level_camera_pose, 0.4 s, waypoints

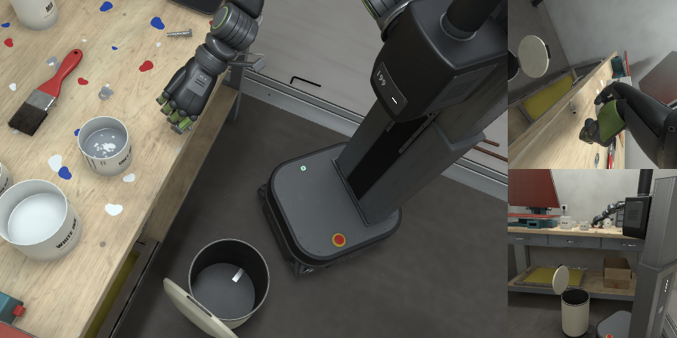R -54 814 481, -46 88 9, -27 -4 -96, 22, tips 18 25 97, 20 76 98, 6 50 71, -12 46 64, -26 44 58. Camera 1736, 11 90 41, 99 -12 0
R487703370454588509473496404022t500500500i500500500m500500500r500500500l500500500

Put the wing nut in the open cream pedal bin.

R487712370450587504484496401018t500501500i500497500
